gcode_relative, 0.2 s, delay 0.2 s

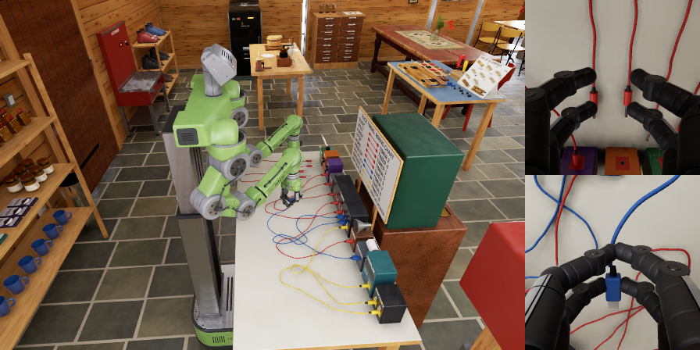R 335 -4 939, -1 0 -100, -91 42 1, 0, tips 18 -1 146, 18 7 147, -18 13 145, -18 -12 145. L 399 413 902, 0 0 -100, 0 100 0, 30, tips 18 23 147, 18 -23 147, -18 -23 147, -18 23 147. Base. Camera 170 -1158 1918, 2 82 -57, 100 -5 -3

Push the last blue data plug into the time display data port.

T1 G91 G1 X32.7 Y-49.8 Z2.2 A-0.3 B-0.2 C-10.4 S0.4
